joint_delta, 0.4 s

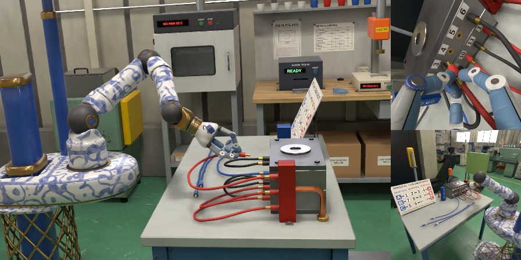R joints -46 59 -79 131 136 59 76, 591 -122 1007, 82 -12 -56, -55 8 -83, 7, tips 0 -9 145, 11 7 146, -10 7 146. Torso joints 559. Base. Camera 535 -1761 1525, -4 97 -26, 100 3 -6

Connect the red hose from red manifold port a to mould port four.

R560602595480715593410502t500511494i472489480m528491481 T499 B500500500
